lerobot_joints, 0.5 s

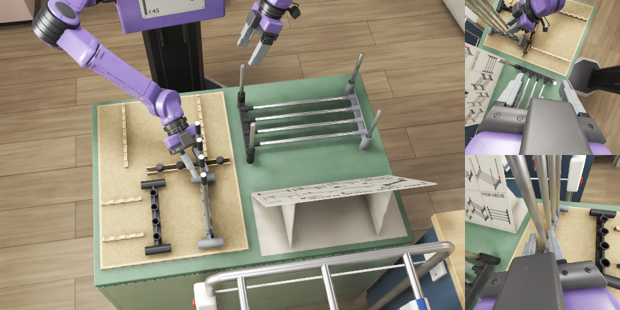R joints 121 16 42 100 -139 -39 124, 652 -28 113, 81 28 -52, 33 -94 0, 23. L joints 130 67 81 119 -30 -91 -4, 427 163 304, 21 -46 -86, -98 -12 -17, 74. Torso joints 675. Base. Camera 1274 -91 1357, -46 12 -88, 23 97 1
{"right_j1.pos": 121.1, "right_j2.pos": 16.1, "right_j3.pos": 41.5, "right_j4.pos": 99.9, "right_j5.pos": -139.3, "right_j6.pos": -39.2, "right_j7.pos": 123.8, "right_grip.pos": 25, "left_j1.pos": 130.2, "left_j2.pos": 67.3, "left_j3.pos": 80.6, "left_j4.pos": 119.3, "left_j5.pos": -29.6, "left_j6.pos": -91.4, "left_j7.pos": -3.7, "left_grip.pos": 79, "t1.pos": 675.5, "forward.pos": 0.0, "left.pos": 0.0, "turn_left.pos": 0.0}

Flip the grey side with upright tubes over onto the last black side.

{"right_j1.pos": 111.0, "right_j2.pos": 20.4, "right_j3.pos": 49.2, "right_j4.pos": 107.1, "right_j5.pos": -151.6, "right_j6.pos": -72.7, "right_j7.pos": 144.3, "right_grip.pos": 31, "left_j1.pos": 130.2, "left_j2.pos": 67.5, "left_j3.pos": 80.6, "left_j4.pos": 119.3, "left_j5.pos": -29.6, "left_j6.pos": -91.4, "left_j7.pos": -3.8, "left_grip.pos": 79, "t1.pos": 675.5, "forward.pos": 0.2, "left.pos": 0.0, "turn_left.pos": 0.0}
